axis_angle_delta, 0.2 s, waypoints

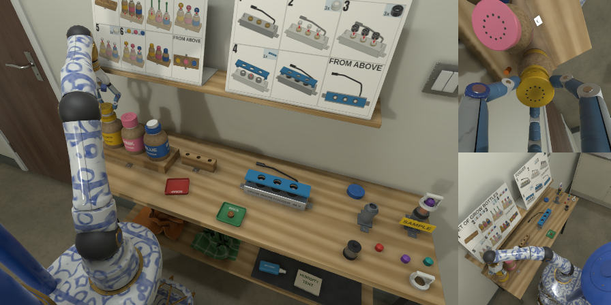R 469 291 210, 0 -1 -100, -50 87 -1, 50, tips 0 -32 146, 29 17 146, -29 17 146. Base. Camera -172 -458 747, 70 27 -66, 36 -93 0

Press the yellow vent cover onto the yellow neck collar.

position: 0.1 0.0 -1.6; rotation: 0.41 -0.88 -0.26 0.2; gripper: 3.5; thumb: 0.0 2.9 -1.3; index: -3.7 -2.1 -2.2; middle: 3.7 -2.2 -2.3
base: 0.0 0.0 0.0
